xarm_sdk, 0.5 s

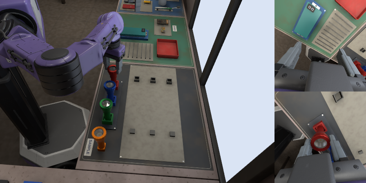R 376 -234 122, 0 0 -100, 70 -71 0, 48. L 581 82 230, 0 0 -100, 0 -100 0, 94. Base. Camera 224 -873 722, 26 60 -75, 94 -35 4
right.set_servo_cartesian([375.9, -233.5, 121.7, -180.0, 0.2, 44.6])
right.set_gripper_position(432)
left.set_servo_cartesian([580.8, 82.0, 230.1, -180.0, 0.0, 0.0])
left.set_gripper_position(850)
base.move(0.0, 0.0, 0.0)

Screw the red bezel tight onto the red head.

right.set_servo_cartesian([376.3, -233.9, 121.8, -179.9, 0.2, 66.2])
right.set_gripper_position(567)
left.set_servo_cartesian([581.1, 82.2, 230.1, -180.0, 0.0, 0.0])
